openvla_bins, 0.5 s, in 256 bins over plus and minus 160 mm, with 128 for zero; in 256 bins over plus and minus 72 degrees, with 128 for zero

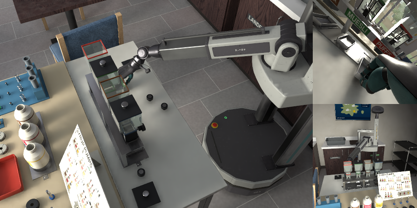R -181 -116 1693, -13 60 79, -90 27 -35, 0, tips 14 41 121, 23 54 121, 6 54 122, -7 29 64, -17 31 57. Base. Camera 1322, -1 -60 -80

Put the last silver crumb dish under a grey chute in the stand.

128 133 135 127 128 128 0 128 128 128 128 128 128 128 128 128 128 128 128 128 128 128 128 128 128
